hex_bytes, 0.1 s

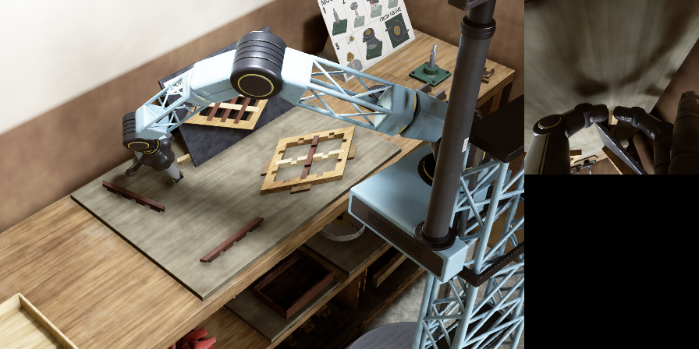R -273 1404 1718, 17 85 51, -64 -30 71, 6, tips 0 -17 158, 30 118 163, 0 13 159, -30 123 159. Camera 1450, 0 64 77, 100 0 0

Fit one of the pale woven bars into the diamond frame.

7E28158077F3754801D568007FF7E78007EF814800800800800800800
